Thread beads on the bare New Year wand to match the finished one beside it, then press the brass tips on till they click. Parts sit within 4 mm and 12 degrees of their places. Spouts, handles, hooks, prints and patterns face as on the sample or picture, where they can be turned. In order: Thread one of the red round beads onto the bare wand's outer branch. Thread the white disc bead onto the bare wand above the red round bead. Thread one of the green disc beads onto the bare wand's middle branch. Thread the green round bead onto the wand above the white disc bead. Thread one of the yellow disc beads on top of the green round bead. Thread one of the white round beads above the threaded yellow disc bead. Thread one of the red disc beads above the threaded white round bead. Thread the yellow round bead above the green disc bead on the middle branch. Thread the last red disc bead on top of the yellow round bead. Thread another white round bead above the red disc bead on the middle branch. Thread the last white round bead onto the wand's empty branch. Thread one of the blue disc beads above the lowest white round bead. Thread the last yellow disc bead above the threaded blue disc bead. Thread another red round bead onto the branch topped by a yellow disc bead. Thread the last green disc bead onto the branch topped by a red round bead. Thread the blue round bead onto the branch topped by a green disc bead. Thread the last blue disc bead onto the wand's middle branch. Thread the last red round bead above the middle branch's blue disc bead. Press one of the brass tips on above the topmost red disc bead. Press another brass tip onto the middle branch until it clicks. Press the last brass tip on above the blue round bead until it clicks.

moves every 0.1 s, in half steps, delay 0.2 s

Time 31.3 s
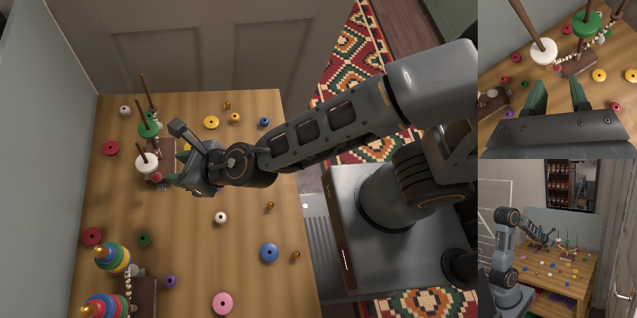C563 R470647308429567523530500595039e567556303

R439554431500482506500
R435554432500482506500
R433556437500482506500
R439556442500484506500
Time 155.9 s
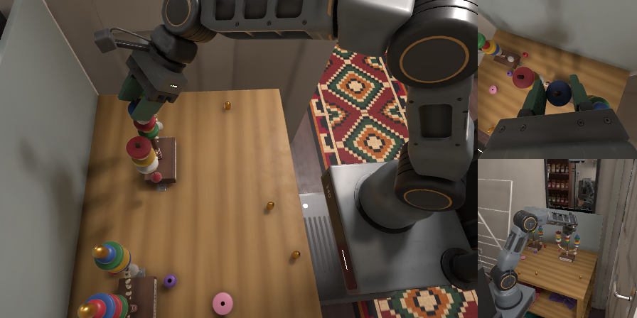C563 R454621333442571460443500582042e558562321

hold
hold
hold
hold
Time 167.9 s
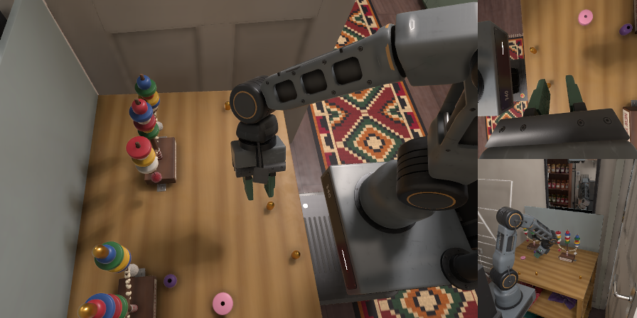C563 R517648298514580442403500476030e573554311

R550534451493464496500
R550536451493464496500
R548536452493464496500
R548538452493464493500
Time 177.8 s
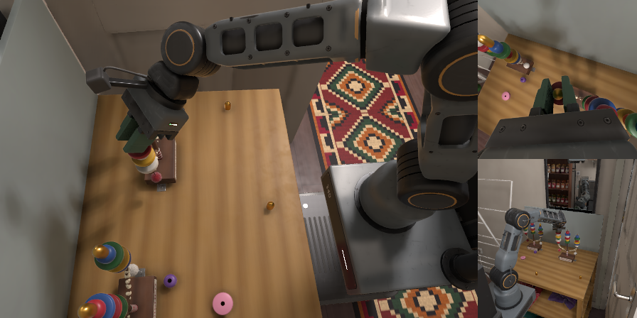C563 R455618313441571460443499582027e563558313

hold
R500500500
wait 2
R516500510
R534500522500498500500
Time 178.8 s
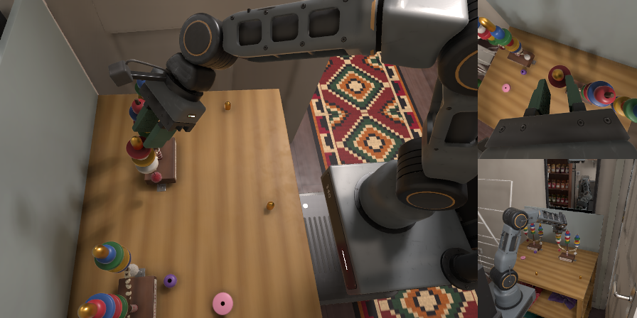C563 R466620319444571457438500579029e570555314

R582548495500462500500
R575550485500462500500
R572552480499460499500
R569552477500460497500
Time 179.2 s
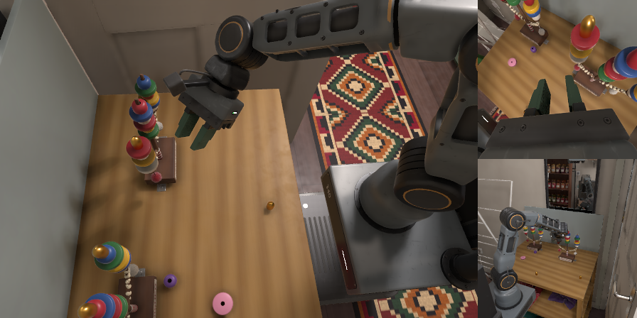C563 R484629319456570444421499561029e574554315

R566554477501462499500
R564554476500462500500
R563554474500460500500
R562552476501462499500
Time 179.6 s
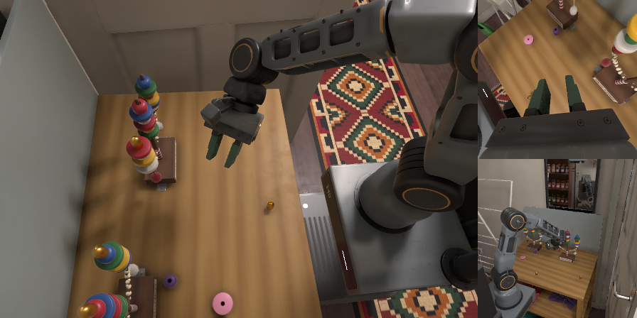C563 R498640313474570434407499536029e573555317

R563554474501462499500
R563554477499462499500
R562556476499462499500
R562558476500462500500
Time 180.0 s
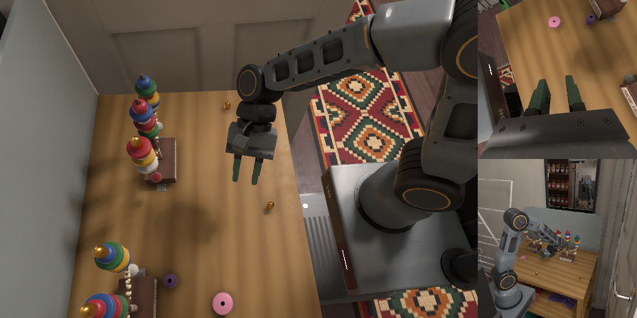C563 R511651308493571429400500509029e569556318

R562562476500462500500
R559564479500464500500
R542560485501472499500
R525548491501484499500
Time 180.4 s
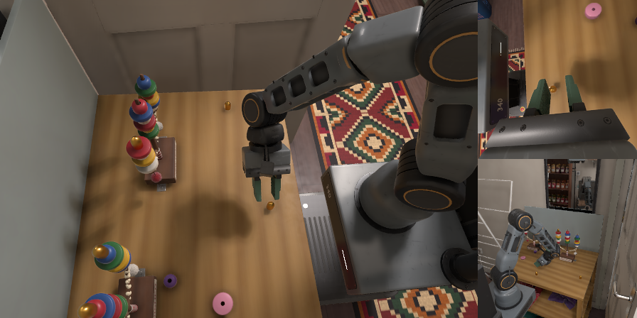C563 R524664303513570430402499482029e562559319

R510526498
R503508500500498500500
R500500500
hold
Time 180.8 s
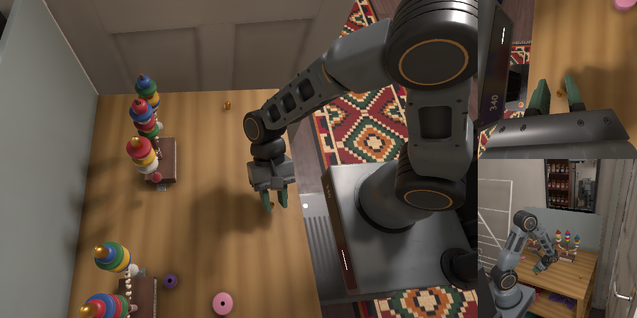C563 R527671302518570431403500474029e558562320

hold
R499512501
R496526502
R497532500
R500528500
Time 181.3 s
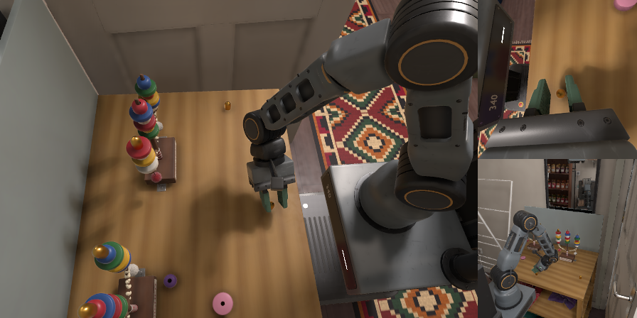C563 R527672302518571432403500474029e555563321

R500522500
R499514501
hold
R500502500
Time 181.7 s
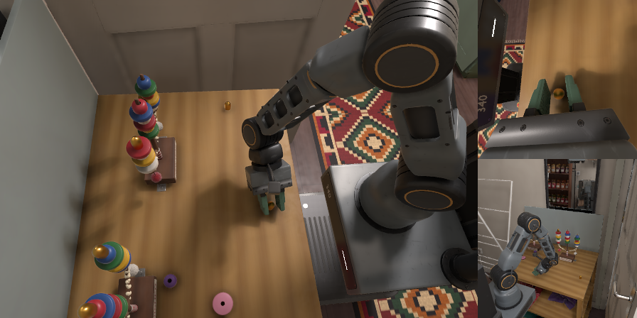C563 R527678302518570431403500474029e552566323

R500500500500500500471
hold
hold
hold
hold
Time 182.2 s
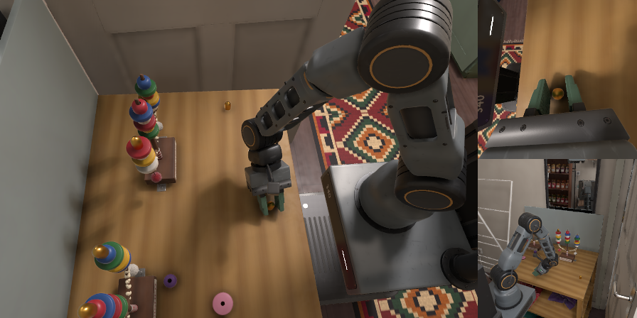C563 R527678302518570431403500474029e551566323

hold
hold
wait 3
R496482502500502500500
R489460506500508500500
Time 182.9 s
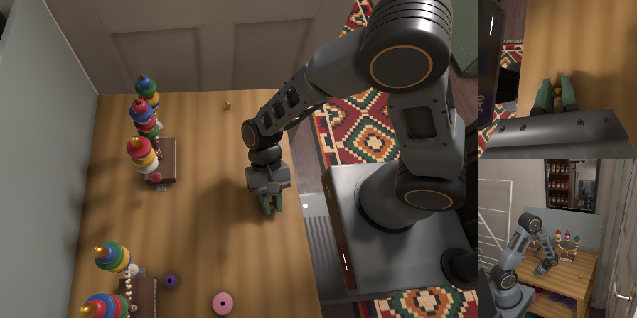C563 R527678302518570431403500474017e551566323

R472436515501518501500
R452424524500528500500
R438422530500534500500
R433426533500538500500
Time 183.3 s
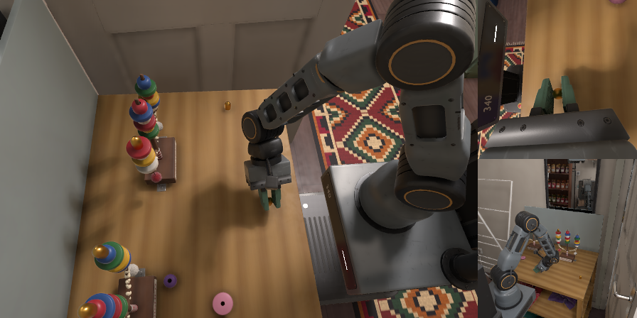C563 R522669304512571431401500483017e560561321

R436432533499538501500
R436434533499538501500
R434434534500538500500
R434436534500538500500
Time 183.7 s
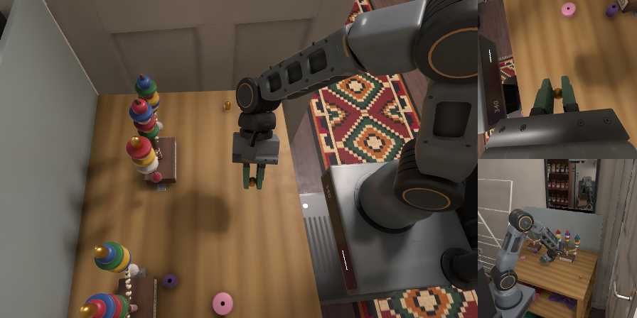C563 R509653311493571430400500510017e567557320

R436440535500538500500
R436440535500538500500
R437440534500538500500
R436438535499538501500
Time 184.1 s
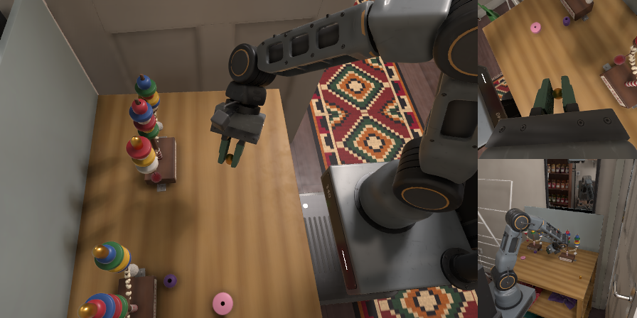C563 R495640319474571434407500537017e570556319

R436438535499538501500
R434438537500538500500
R436438535501538501500
R436438538501538501500
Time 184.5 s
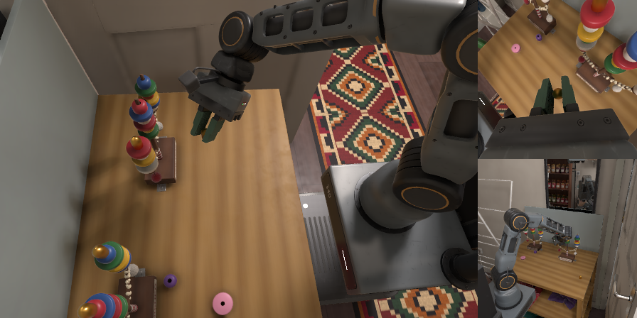C563 R482627326457571443420501561017e571555318

R437438537500538500500
R441442535500536500500
R453452529500528500500
R467468521501520501500
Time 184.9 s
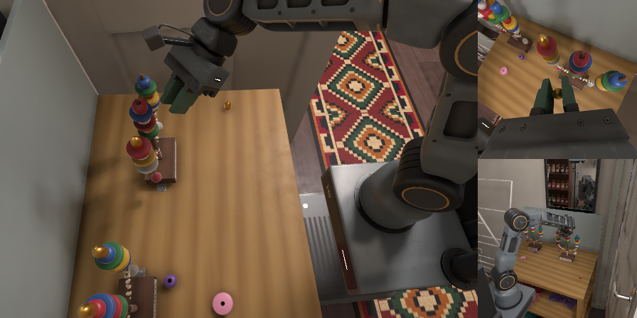C563 R469614334444571457440500580017e570556319

R482484510501512501500
hold
hold
hold
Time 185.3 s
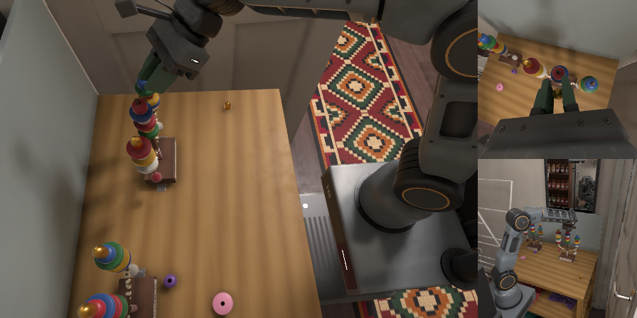C563 R463608338438571465451500587017e569556319

hold
R478500488
R460500476
R454504473
R464502480
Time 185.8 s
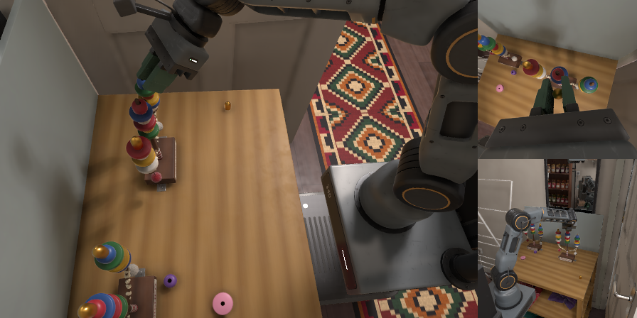C563 R460608337438571465451499587017e566557319

R478504488
R490508493
R499514499
R500518500
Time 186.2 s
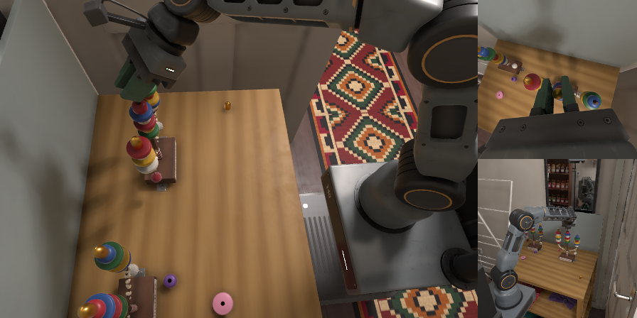C563 R453609333438571465451499587017e562559319

R500520500
R500516500
hold
R500506500
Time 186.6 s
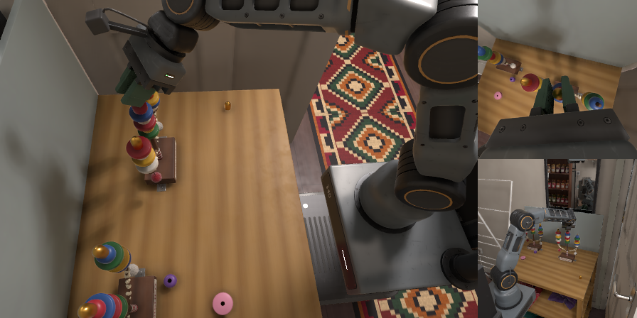C563 R453612333438571465451499587017e561559319

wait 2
R499516499
R499526499
R497536500
R496544499
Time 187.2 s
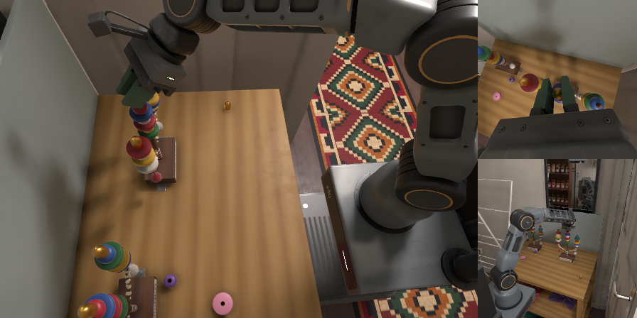C563 R453612333437570466451498587017e562559319

R496546499
R496542499
R496532499
R499518499
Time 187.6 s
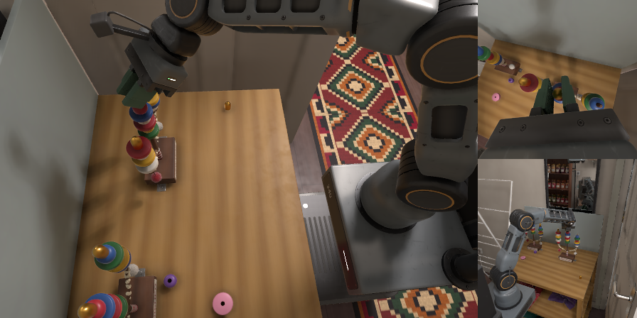C563 R454613333437569466451498587017e561559319

R499510499
R499502499
R499498499
R499496499
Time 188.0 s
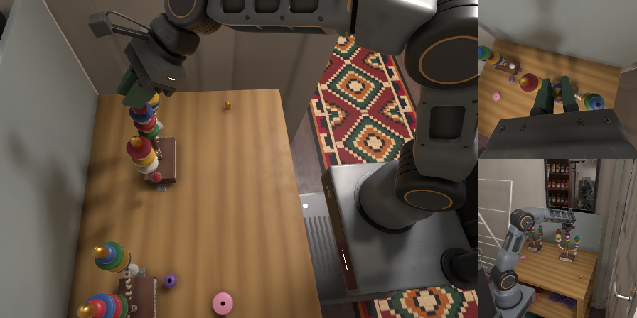C563 R454613333438570466451499587017e562560319

hold
R500494500
hold
R500494500499500499500
R500496500499500499510
R500498500499500499506
R500500500499500499512
hold
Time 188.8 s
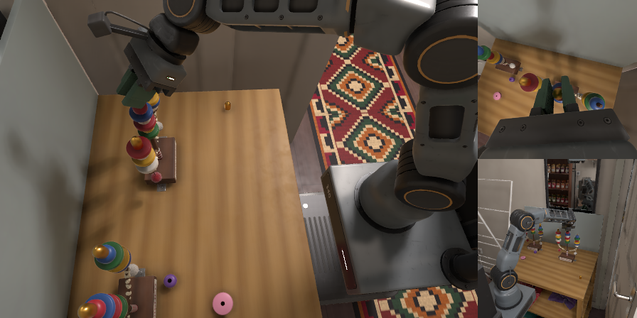C563 R454613333438570465451499587017e562559319

R500502500
hold
hold
hold
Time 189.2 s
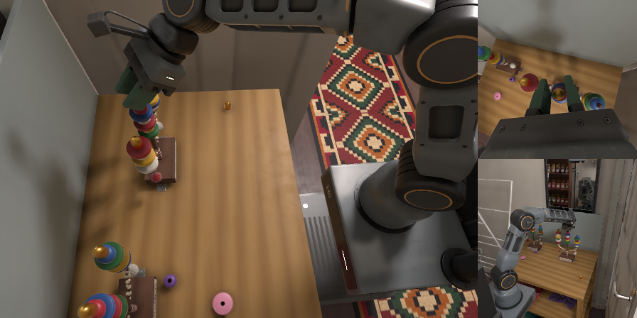C563 R453613333438571465451500587029e561560319

R516500510
R534500522
R558506538500502500500
R573518551500506500500
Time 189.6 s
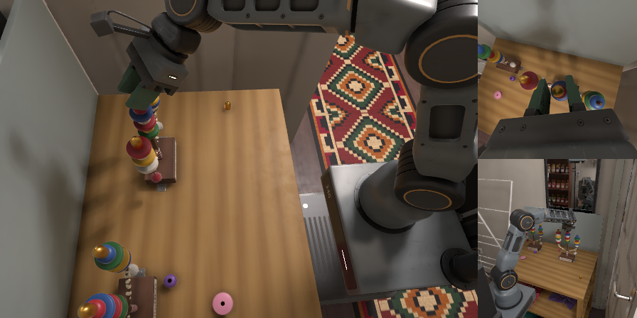C563 R457613335438571465451500587029e564558319

R575538560500512500500
R569554563500518500500
R558568564501520499500
R551574562501520499500
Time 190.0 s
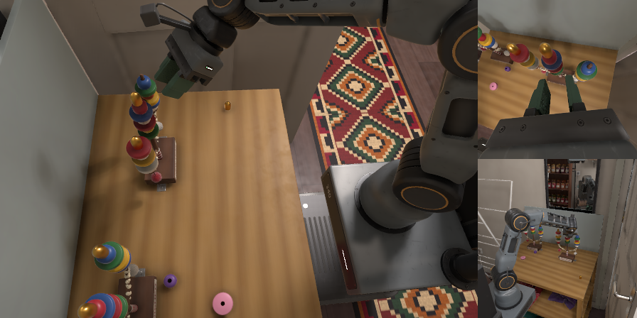C563 R472620346435570470458500591029e572555320

R545580563500522500500
R543582563500524500500
R541584561500524500500
R540586560501524499500
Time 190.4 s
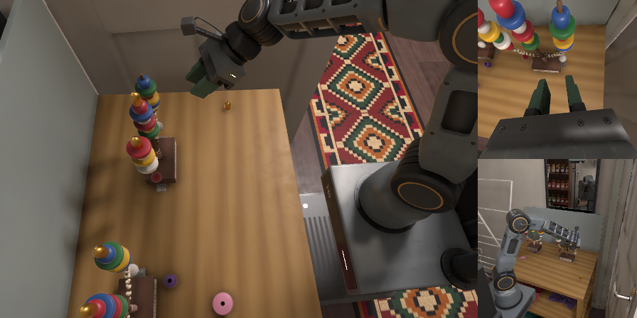C563 R482636360431570481473500596029e573556324

R538586558501524499500
R537586557500522500500
R535588556500522500500
R534588552500520500500
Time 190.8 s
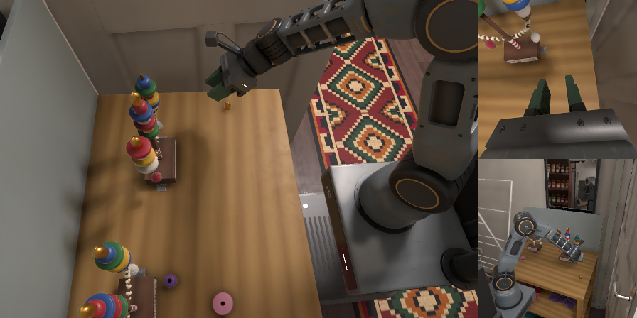C563 R490654372429570492489500599029e569560332

R522572535501514499500
R512552520501508499500
R504528507
R501510501
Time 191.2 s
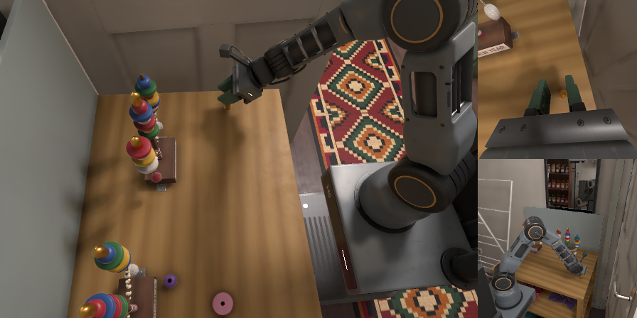C563 R495669380429571500500500600029e564566341

hold
hold
R500500500
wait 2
R501512501
R501524501
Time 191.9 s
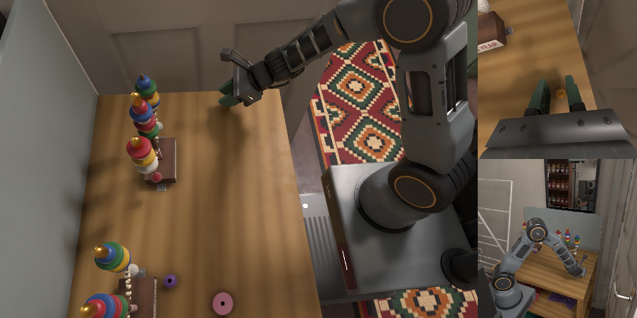C563 R496671380429571500500500600029e564567342

R501530501
R500526500
R500520500
R499514501
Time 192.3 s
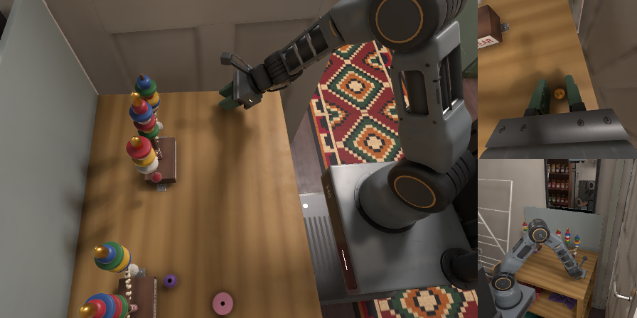C563 R496675380429571500500500600029e562570344

hold
hold
hold
R500500500500500500471
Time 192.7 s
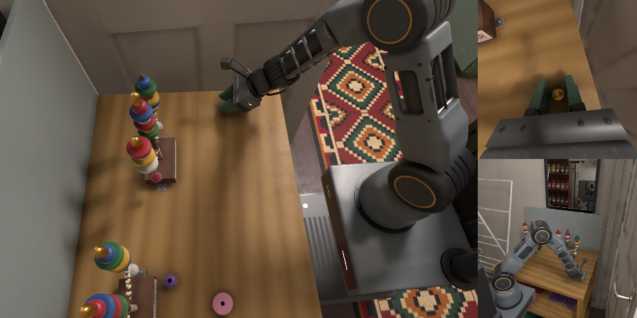C563 R496678380429571500500500600029e561571345

hold
hold
hold
hold
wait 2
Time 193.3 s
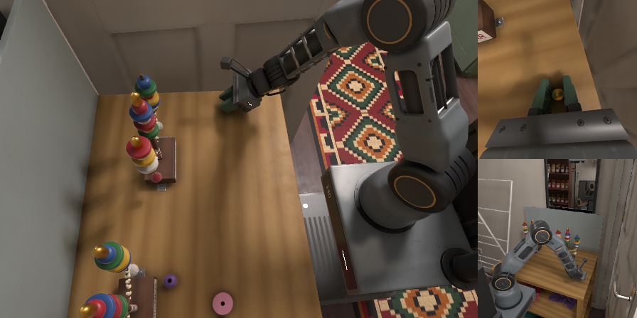C563 R496678380429571500500500600017e561571345

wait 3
R499482499
R494460494500498500500
R481434485500494500500
R468416475500490500500
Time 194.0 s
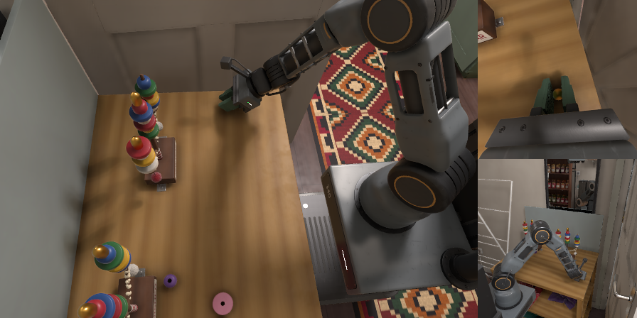C563 R496675380429571500500500600017e562569343

R457408470500488500500
R454410467500486500500
R452412466499484501500
R451412464499484501500
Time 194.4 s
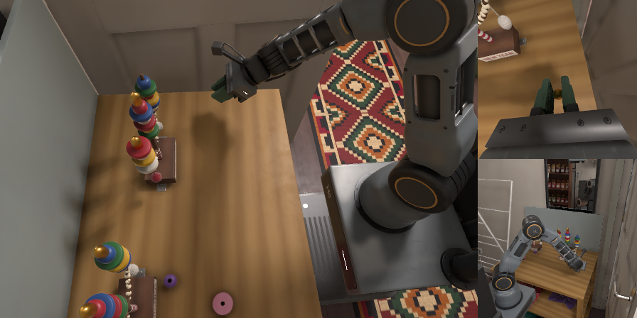C563 R489658375430571495493499600017e566562334

R451412464500486500500
R450412463500486500500
R450412463500484500500
R448414464499484499500
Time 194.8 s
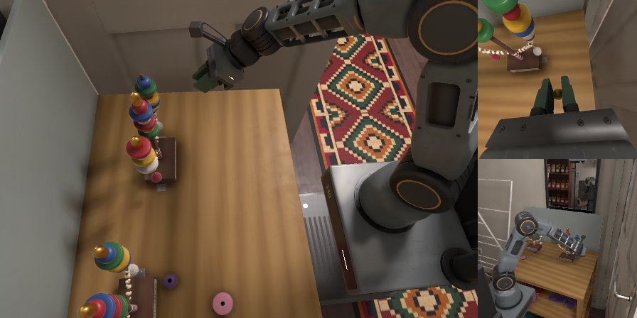C563 R478640368430571488482499598017e568558327

R448414464499484501500
R451418464499486501500
R461434471500488500500
R474456481500492500500
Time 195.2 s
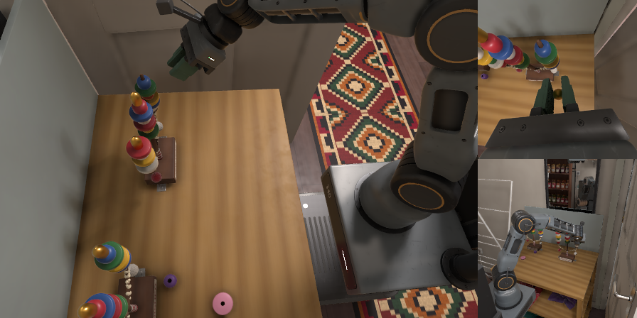C563 R467622360432571480471500596017e567558325

R487478490
hold
hold
hold
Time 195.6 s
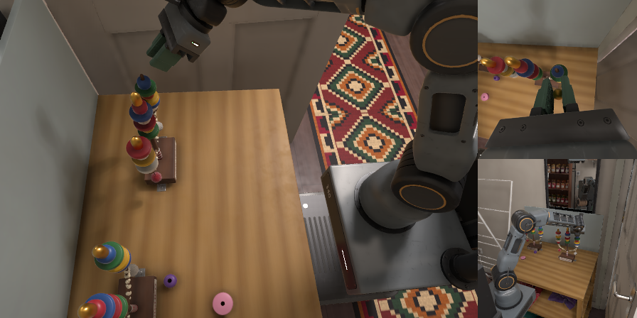C563 R463614357433571476466500594017e566559324

hold
R474498492
R451498481
R446502479
R459502483
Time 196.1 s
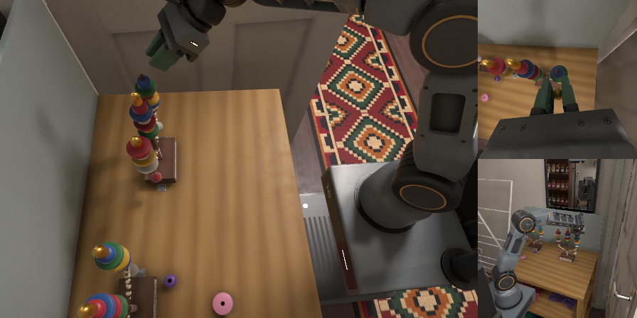C563 R459613356433571476467500594017e563560325

R474502489
R487508496
R496514499
R500518500
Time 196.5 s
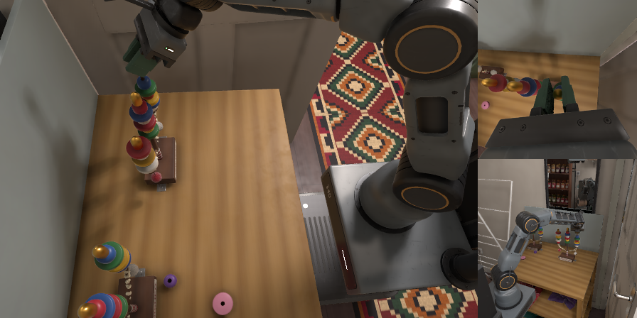C563 R451614353433571477467500594017e558563325

R500520500
R500516500
hold
hold
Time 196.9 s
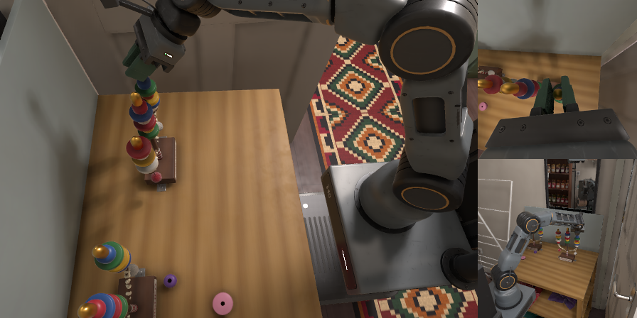C563 R451618353433571476467500594017e558563325

R499514499
R499524499
R499536499
R497544497
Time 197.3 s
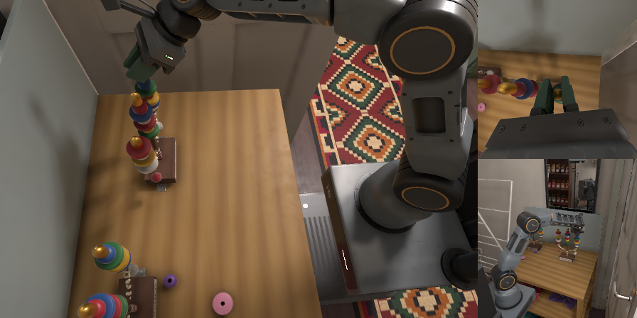C563 R451618353432570477467499594017e558563325

R496546499
R496542499
R496532499
R497518497
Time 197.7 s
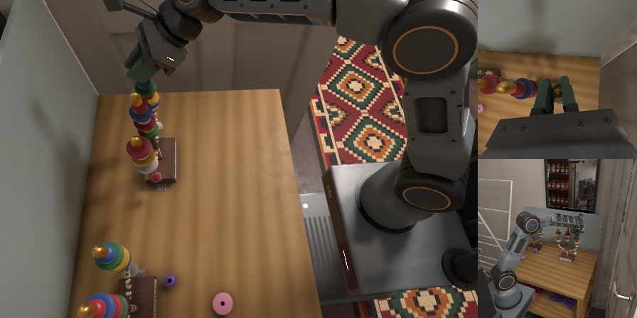C563 R452618353431569477467499594017e558563325

R499508499
R499500499
R499496499
R499494499
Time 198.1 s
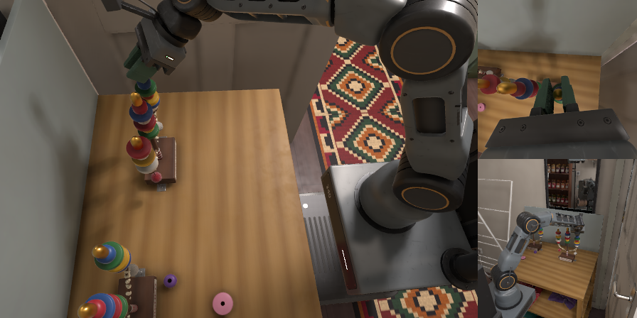C563 R452618353433570477467499594017e558563325

hold
hold
R500496500499498499510
R500500500499498499513
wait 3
